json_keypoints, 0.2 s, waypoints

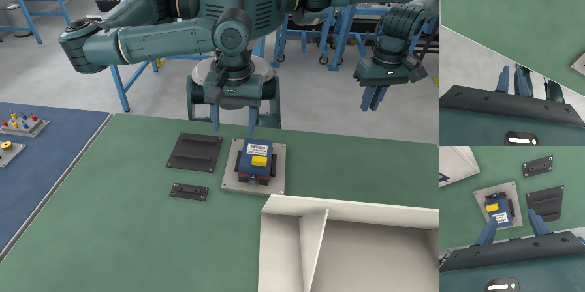R 430 -45 1005, 1 0 -100, -25 -97 -1, 65. L 334 314 967, 0 0 -100, 0 -100 0, 13. Base. Camera 910 -93 1400, -73 2 -68, 6 100 -3
{"right": {"points": [428.3, -45.3, 1124.5, 440.7, -3.4, 1004.8, 419.1, -86.0, 1004.2]}, "left": {"points": [334.4, 314.2, 1086.5, 334.1, 298.0, 966.5, 334.1, 330.8, 966.5]}, "base": [0.0, 0.0, 0.000]}

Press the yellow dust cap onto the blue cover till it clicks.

{"right": {"points": [420.2, -68.8, 1140.5, 432.5, -25.2, 1020.7, 409.8, -112.0, 1020.3]}, "left": {"points": [334.6, 314.3, 1086.4, 334.3, 298.1, 966.4, 334.4, 330.9, 966.5]}, "base": [-0.1, 0.0, 0.000]}
